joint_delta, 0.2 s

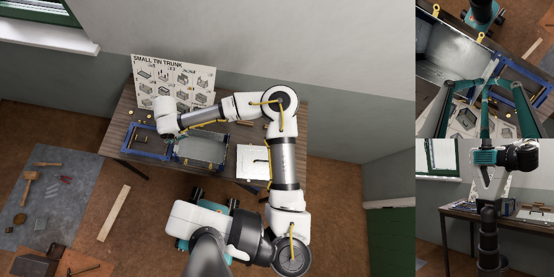R joints 108 -12 -102 107 101 -70 20, 335 261 140, 1 2 -100, -9 100 1, 0, tips 0 -8 199, 4 2 199, -3 2 199. Torso joints 401. Base. Camera 43 15 1050, 34 11 -93, 29 -96 0

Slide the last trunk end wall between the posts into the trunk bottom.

R479492468499470523510516t500515494i481489490m520489490 B500500500
